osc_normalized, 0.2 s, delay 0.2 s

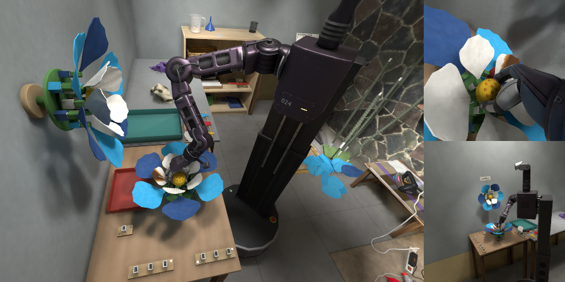R 422 -260 140, -1 0 -100, 82 -57 -1, 46, tips 17 11 105, 19 70 105, 4 69 105, -8 33 51, -17 33 46. Base. Camera 742 70 809, -61 -37 -70, -60 80 10

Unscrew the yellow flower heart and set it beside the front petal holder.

[0.004, -0.002, -0.003, -0.004, -0.006, 0.641, 0.19, -0.005, -0.032, 0.018, 0.006, 0.015, 0.007, 0.006, 0.015, 0.007, 0.000, 0.006, -0.008, -0.003, 0.010, -0.007, 0.000, 0.000, 0.000]
